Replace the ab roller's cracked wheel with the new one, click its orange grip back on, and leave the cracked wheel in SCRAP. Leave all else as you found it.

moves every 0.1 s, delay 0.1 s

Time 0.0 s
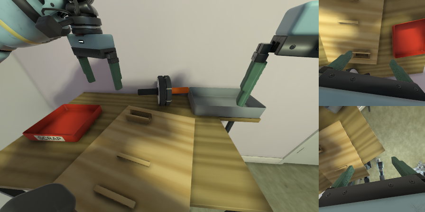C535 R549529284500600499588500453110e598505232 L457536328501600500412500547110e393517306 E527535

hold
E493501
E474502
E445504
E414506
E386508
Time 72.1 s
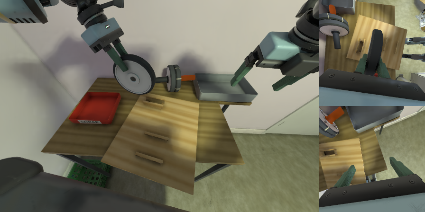C549 R567550310505597525598500479100e621520250 L473549336546588489475501403028e393506289 E512549

B499521501
B499520501
B499518500
B499517500
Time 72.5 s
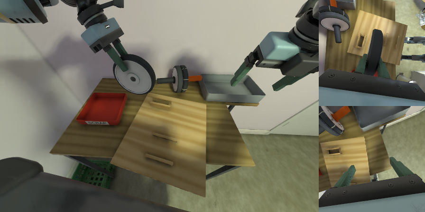C549 R567550310505597525598500479100e621520250 L473549336546588489475501403028e393506289 E512549

B499516500
B499515500
B499513500
B500512500
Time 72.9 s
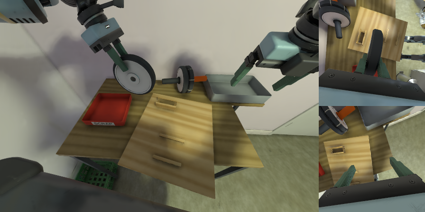C549 R567550310505597525598500479100e621520250 L473549336546588489475501403028e393506289 E512549

B500511500
B499510500
B499509500
B500507500
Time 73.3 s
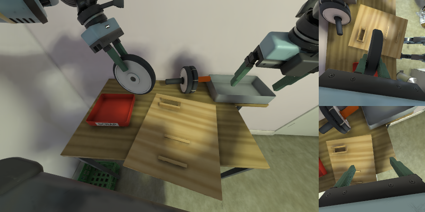C549 R566550310505597525598500479100e621520250 L473550336546588489475501403028e393506289 E512549

B500506500
B500505500
B500503500
B500502500
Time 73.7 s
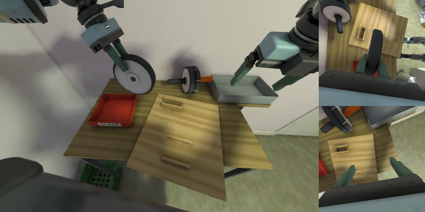C549 R566550310505597525598500479100e621520250 L473549336546588489475501403028e393506289 E512549

hold
hold
hold
R498503508501499500500
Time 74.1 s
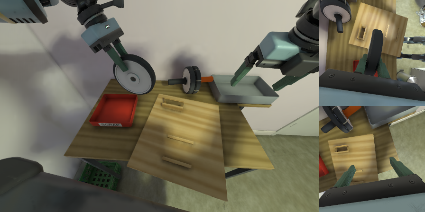C549 R566550310505597525598500479100e621520250 L473549336546588489475501403028e393506289 E512549

R494507518502497500500
R490513530504495500500
R488516540505494500500
R486518545506493499500
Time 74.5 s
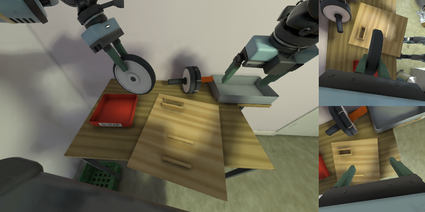C549 R563554320504595529599501485100e618522254 L473549336545588489475501403028e393506289 E512549

R485519547507493499500
R484520548507493500500
R484519549507492500500
R485519549507492500500
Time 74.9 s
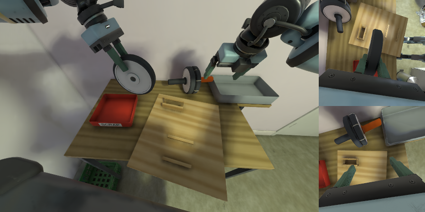C549 R557562341501592538600501495100e610527264 L473549336545588489475501403028e393506289 E512549

R485519549507493500500e474508519
R485518546507493500500e473510519
R486516542506493500500e472511518
R490514532504495499500
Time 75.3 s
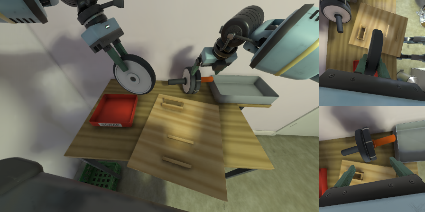C549 R550570361496589546600501507100e599531272 L473549336545588489475501403028e393506289 E512549

R493506521504497500500
R497504510
hold
R500499500501500500500
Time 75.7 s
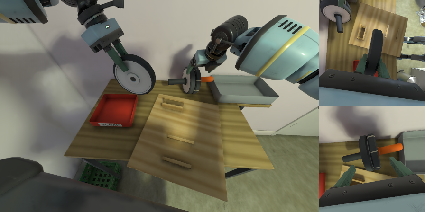C549 R548574369494587549599501511100e591535276 L473550336545588489475501403028e393506289 E512549

hold
R501500500
hold
hold
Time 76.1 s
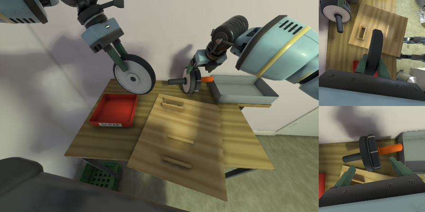C549 R548574369494587550599501511100e592535276 L473549336546588489475501403028e393506289 E512549

R499505503
R499512507
R498519510
R498521512
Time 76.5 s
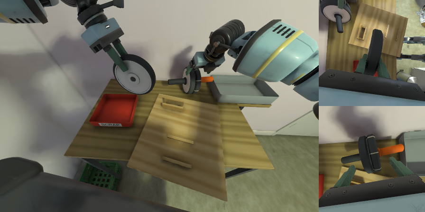C549 R548577371494587550599501511100e590536277 L473549336546588489475501403028e393506289 E512549

R497519510
R498514508500500500460
R499511506500500500460
R500508505500500500460
